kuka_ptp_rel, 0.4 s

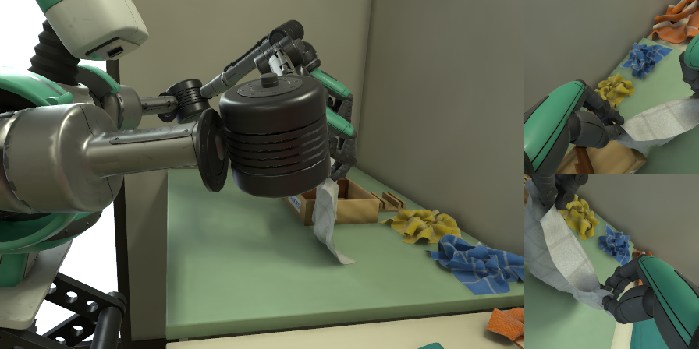R joints 114 25 -80 104 65 -96 78, 542 3 184, -1 -1 -100, 100 -5 -1, 0, tips 16 42 122, 24 58 125, 6 56 124, -10 43 56, -22 42 51. L joints 103 44 -59 99 70 -89 34, 600 142 234, 1 0 -100, -96 27 -1, 0, tips 14 -38 125, 25 -47 125, 5 -49 125, -10 -43 56, -22 -41 51. Torso joints 140. Base. Camera 261 -689 377, 22 94 -26, 98 -21 4

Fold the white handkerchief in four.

R: PTP_REL {A1 0.93, A2 4.76, A3 4.31, A4 -1.52, A5 4.07, A6 3.49, A7 -13.49}
R: SET_middle({middle_x 0.6, middle_y -1.7, middle_z 0.6})
L: PTP_REL {A1 2.28, A2 -0.54, A3 0.81, A4 2.02, A5 0.12, A6 -4.37, A7 5.18}
